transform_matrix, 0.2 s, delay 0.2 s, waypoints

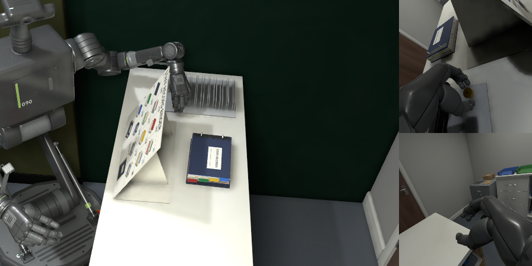R 587 -207 202, 46 71 -53, 89 -35 29, 35, tips 15 22 124, 24 72 125, 7 72 125, -10 40 66, -21 39 60. L 188 523 20, 0 1 -100, -94 34 1, 33, tips 15 -23 125, 24 -71 125, 6 -71 125, -10 -40 66, -21 -39 60. Base. Camera 1427 -524 1383, -53 51 -68, 63 77 9
right matrix: -0.020 0.889 0.457 0.587 0.604 -0.353 0.714 -0.207 0.797 0.290 -0.530 0.202; gripper: 0.035; thumb: 0.015 0.022 0.124; index: 0.024 0.072 0.125; middle: 0.007 0.072 0.125; ring: -0.010 0.040 0.066; little: -0.021 0.039 0.060
left matrix: -0.338 -0.941 -0.003 0.188 -0.941 0.338 0.009 0.523 -0.007 0.006 -1.000 0.020; gripper: 0.033; thumb: 0.015 -0.023 0.125; index: 0.024 -0.071 0.125; middle: 0.006 -0.071 0.125; ring: -0.010 -0.040 0.066; little: -0.021 -0.039 0.060
base: 0.000 0.000 0.000

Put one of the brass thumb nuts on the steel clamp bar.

right matrix: -0.019 0.890 0.456 0.588 0.604 -0.354 0.714 -0.207 0.797 0.289 -0.531 0.202; gripper: 0.036; index: 0.023 0.072 0.125; ring: -0.010 0.041 0.065
left matrix: -0.346 -0.938 0.001 0.188 -0.938 0.346 -0.001 0.523 0.000 -0.001 -1.000 0.018; gripper: 0.019; thumb: 0.015 -0.030 0.125; index: 0.024 -0.064 0.126; middle: 0.006 -0.063 0.125; little: -0.021 -0.039 0.059
base: 0.000 0.000 -0.001
